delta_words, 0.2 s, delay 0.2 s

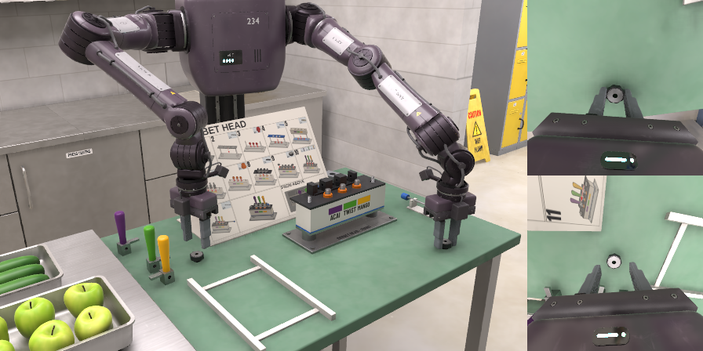R -168 547 1034, 0 100 0, 76 0 -65, 50. L 425 587 1071, 0 100 0, 94 0 34, 30. Base. Camera 604, -1 36 93, 100 2 0

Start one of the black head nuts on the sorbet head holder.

R right 0 L left 10 up 35 away 13 ccw 1 close 13 B500500500
